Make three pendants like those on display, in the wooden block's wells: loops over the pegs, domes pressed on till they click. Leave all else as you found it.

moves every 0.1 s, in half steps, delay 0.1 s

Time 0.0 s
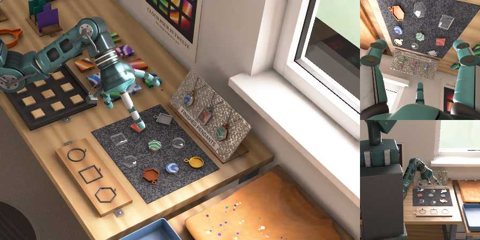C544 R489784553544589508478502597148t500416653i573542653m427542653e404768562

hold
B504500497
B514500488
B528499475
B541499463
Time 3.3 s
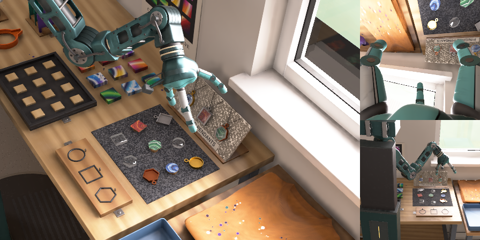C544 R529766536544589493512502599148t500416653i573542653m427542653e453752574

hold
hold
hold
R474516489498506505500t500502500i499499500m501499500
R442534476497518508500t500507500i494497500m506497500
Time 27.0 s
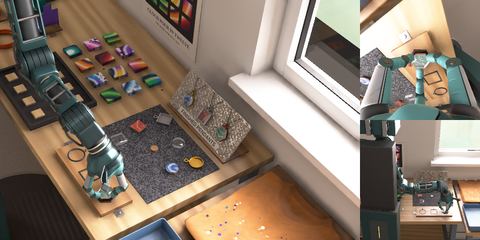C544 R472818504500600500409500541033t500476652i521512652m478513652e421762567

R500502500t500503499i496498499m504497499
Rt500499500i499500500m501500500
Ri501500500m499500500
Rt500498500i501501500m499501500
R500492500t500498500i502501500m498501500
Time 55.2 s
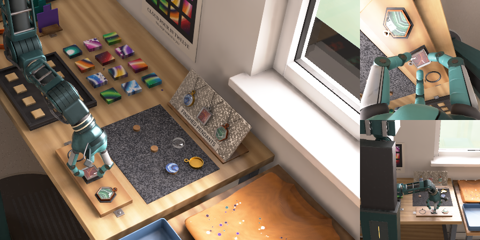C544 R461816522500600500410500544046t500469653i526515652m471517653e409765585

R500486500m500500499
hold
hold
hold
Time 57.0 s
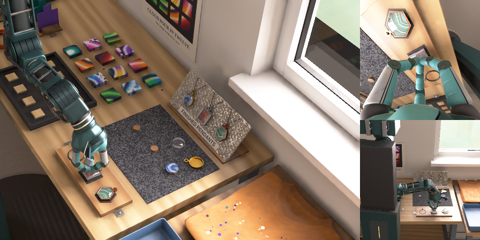C544 R461816522500600500410500544001t500491651i507504651m492505651e409765585

R499526503
R499530503t500497502i503502502m498501502
Ri504502502
hold
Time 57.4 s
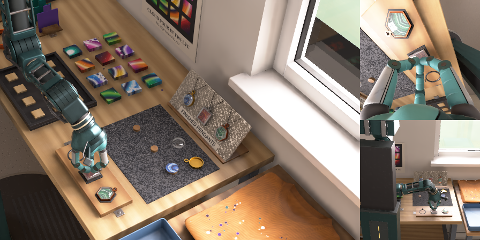C544 R461816522501600499410501544001t500491651i507504651m492505651e409765585

Rt500496503i505503503
Rm497502503
R499526503t500492503i509505503m494504503
R499516503t500484503i515509503m487507503
R499504503t500476502i522513502m480511503
R499494503t500467501i528516501m473516502
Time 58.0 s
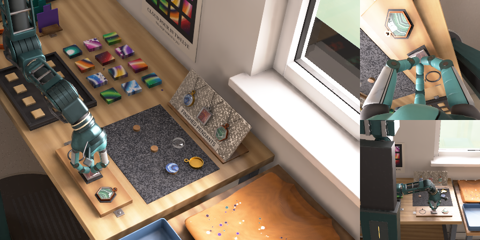C544 R461816522500600500410501544020t500481653i517510653m487508651e409765585

R501486502500500500500t500475499m469518500
R506480504493500494500t500492499i507504499m483510499
R516478508486498487500t500502500i499500500m498501499
R543478514475492478500t500505500m507496500
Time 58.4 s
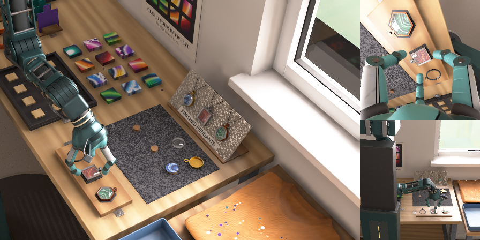C544 R462812522504600495410506543066t500460652i534520652m461522652e408765587

R574480521471486471500
R600486525475482471500t500502500
R614494528483480475500i499499500
R623500529490478482500
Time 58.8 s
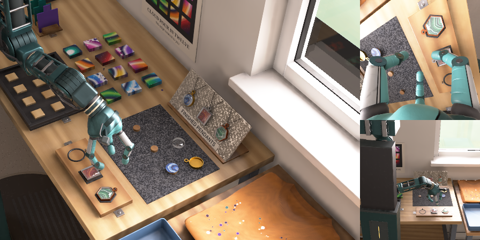C544 R482809527524595480409530529057t500464652i532519652m468518652e405765590

R625502528496478491500
R625500528500478494500
R625500530500478494500
R625500530498478494500
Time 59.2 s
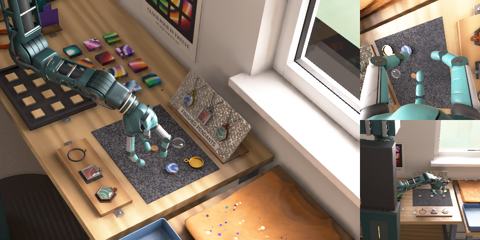C544 R508809533532593482407535514056t500464652i531518652m468518652e417764581

R623500529498478496500
R610504525499480498500
R594508521499484498500
R563512515500490500500
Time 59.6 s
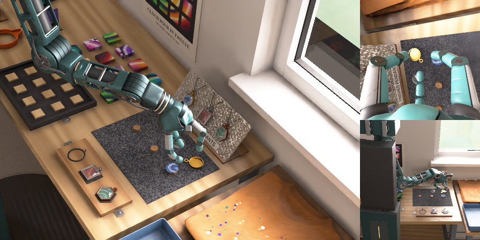C544 R531810538536592486407536500056t500464652i531518652m468518652e434760575

R532510508500494500500
R510506502
hold
hold
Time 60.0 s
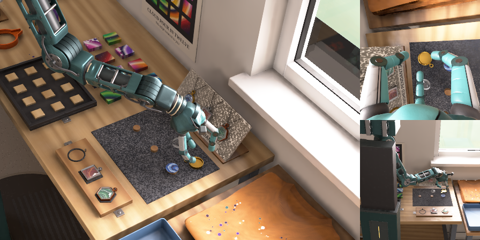C544 R535812539536592486407536498056t500464652i531518652m468518652e438758574

R500500500
R500502500501500502500
R502510499505500511500
R504518498507500523500
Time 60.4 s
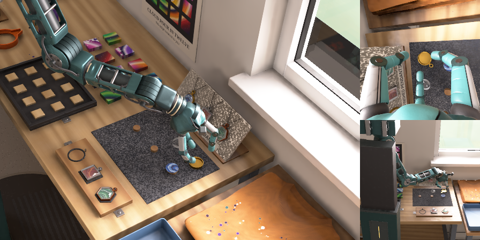C544 R535812539535593487406535498056t500464652i531518652m468518652e438758573

R504528498511500532500
R504538498514500538500
R503540497513500536500
R503534497511500532500
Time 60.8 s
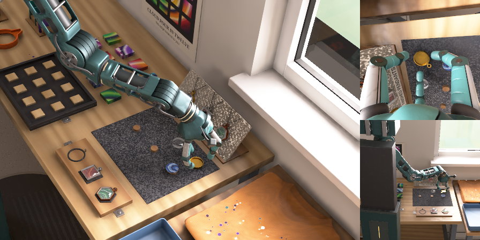C544 R535820539510599496400510500056t500464652i531518652m468518652e453749567

R500524500509500520500
R498514501504500509500
R496508502
R498504501
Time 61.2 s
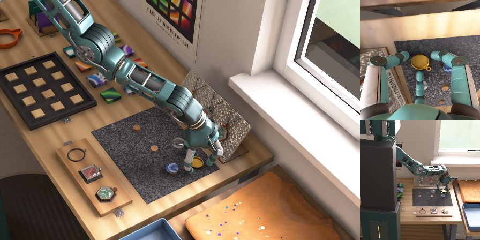C544 R535823539500600500400500501056t500464652i531518652m468518652e461743564

hold
hold
Rt500505500i496498500m504497500
Rt500511500i491495500m509495500
Rt500512500i490494500m510494500
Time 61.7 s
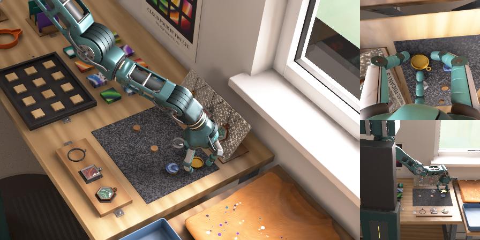C544 R535823539500600500400500501052t500467652i530517652m470517652e461742564

Rt500510500i490494500m510494500
Rt500499500i499500500m499500500
Rt500503498i496498498m504498498
Rt500507497i492496496m508495496
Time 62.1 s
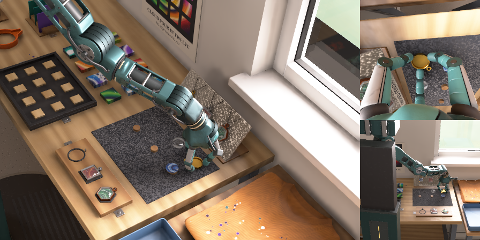C544 R535823539500600500400500501039t500473653i524514653m475514653e461742564

Rt500509497i491495496m510494496
R500502500
R498500501
R500494500
R500486500
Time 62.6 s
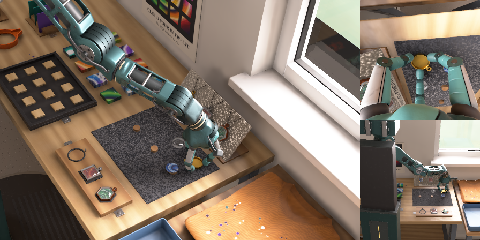C544 R535823539500600500400500501037t500474652i524514652m476514652e460743564

R498474501498496494500
R492462501494492485500
R477456501487476473500
R457458501478452464500
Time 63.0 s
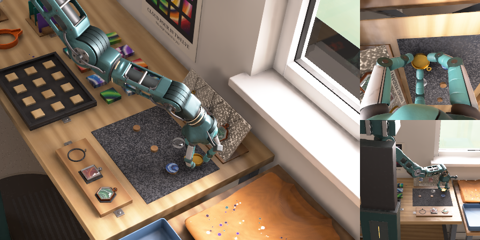C544 R535819539505600498400505498037t500474652i524514652m476514652e455747566

R441466503467432464500
R431472501461416473500
R426480501455408486500
R428490500454404500500
